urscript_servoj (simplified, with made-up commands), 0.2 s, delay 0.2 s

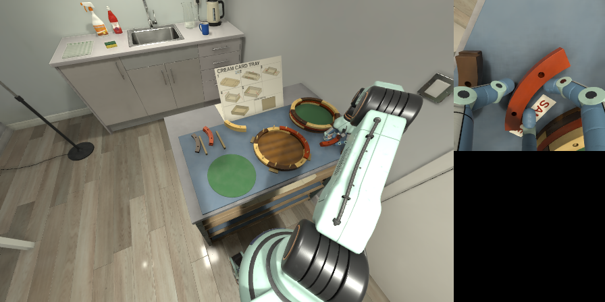R joints 57 60 58 5 59 -65, 356 -554 39, 0 1 -100, 100 10 0, 42, tips 0 -30 147, 25 14 146, -26 15 147. Torso joints 311. Base. Head -22 53. Camera 38 182 696, 56 -23 -80, -37 -93 0
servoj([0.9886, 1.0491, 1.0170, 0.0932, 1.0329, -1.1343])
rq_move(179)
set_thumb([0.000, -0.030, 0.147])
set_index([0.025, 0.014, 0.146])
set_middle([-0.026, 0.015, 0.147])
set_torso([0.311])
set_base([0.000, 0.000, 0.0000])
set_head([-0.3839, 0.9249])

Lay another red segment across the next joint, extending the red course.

rq_move(202)
set_thumb([0.000, -0.023, 0.147])
set_index([0.020, 0.011, 0.146])
set_middle([-0.020, 0.012, 0.147])
